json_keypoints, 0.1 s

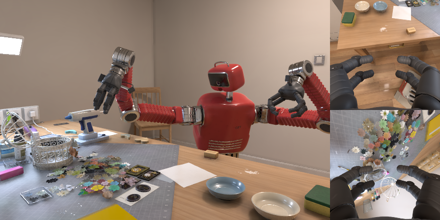R 579 -665 192, 39 -39 -83, 92 12 37, 48, tips 18 -32 131, 18 32 131, -18 32 131, -18 -32 131. L 595 53 162, 38 -55 -75, -82 -57 1, 48, tips 18 32 131, 18 -32 130, -18 -32 130, -18 32 130. Camera 1475 -532 331, -98 12 -16, 12 99 0
{"right": {"points": [532.5, -618.0, 292.2, 547.8, -669.2, 179.5, 610.1, -661.0, 204.6], "thumb": [18.4, -31.8, 130.9], "index": [18.4, 31.8, 130.8], "middle": [-18.4, 31.8, 130.8], "ring": [-18.4, -31.8, 130.8]}, "left": {"points": [550.1, 118.6, 251.8, 567.8, 33.7, 162.3, 623.2, 72.5, 161.9], "thumb": [18.4, 31.8, 131.1], "index": [18.4, -31.9, 130.2], "middle": [-18.4, -31.9, 130.2], "ring": [-18.4, 31.9, 130.2]}}

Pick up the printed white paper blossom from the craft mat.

{"right": {"points": [530.8, -617.7, 278.2, 546.8, -669.0, 165.6, 609.2, -660.8, 191.2], "thumb": [18.4, -32.2, 131.2], "index": [18.4, 32.7, 130.5], "middle": [-18.4, 32.7, 130.5], "ring": [-18.4, -32.7, 130.5]}, "left": {"points": [549.1, 118.8, 238.2, 566.5, 33.8, 148.7, 622.3, 72.8, 148.3], "thumb": [18.4, 31.8, 131.0], "index": [18.4, -32.4, 130.5], "middle": [-18.4, -32.4, 130.5], "ring": [-18.4, 32.4, 130.5]}}
